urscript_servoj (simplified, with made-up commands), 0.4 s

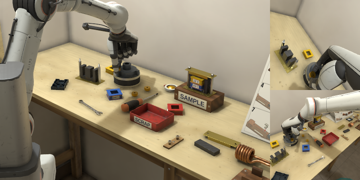R joints 36 20 95 14 37 -46, 639 -339 86, 1 0 -100, 96 -27 1, 10, tips 21 44 176, 22 89 178, 9 62 105, -14 57 94, -30 55 85. Torso joints 371. Base. Camera -1066 -263 799, 90 -8 -43, -8 -100 1
servoj([0.6310, 0.3443, 1.6530, 0.2482, 0.6467, -0.8072])
rq_move(236)
set_thumb([0.021, 0.044, 0.176])
set_index([0.022, 0.089, 0.178])
set_middle([0.009, 0.062, 0.105])
set_ring([-0.014, 0.057, 0.094])
set_little([-0.030, 0.055, 0.085])
set_torso([0.371])
set_base([0.000, 0.000, 0.0000])

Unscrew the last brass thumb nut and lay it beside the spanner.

servoj([0.6717, 0.3894, 1.5873, 0.3694, 0.7943, -1.1708])
rq_move(255)
set_thumb([0.023, 0.052, 0.174])
set_index([0.024, 0.079, 0.175])
set_middle([0.009, 0.061, 0.101])
set_ring([-0.014, 0.057, 0.090])
set_little([-0.029, 0.056, 0.081])
set_base([0.000, 0.000, -0.0003])
